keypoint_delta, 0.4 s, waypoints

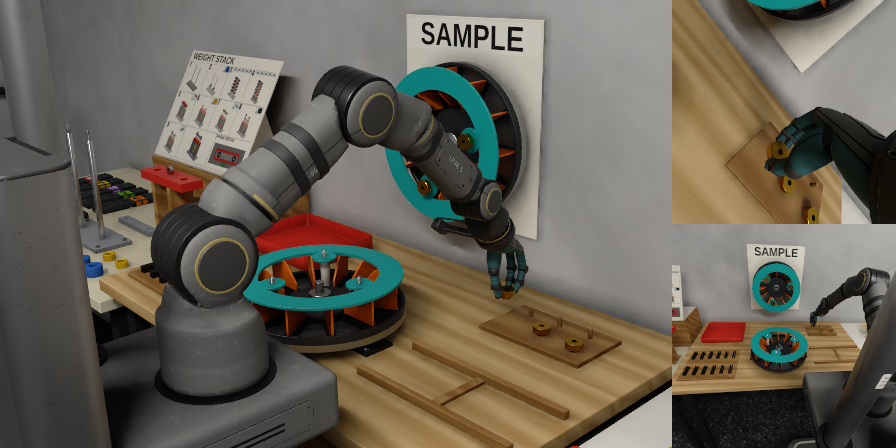R 263 556 1293, 0 100 0, 70 0 72, 24, tips 13 20 105, 17 57 105, 3 57 105. Base. Camera 1430, -1 31 95, 100 4 0

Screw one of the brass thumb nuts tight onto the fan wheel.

R413434500511501512488501490t501511497i500493498m500496499 B500500500
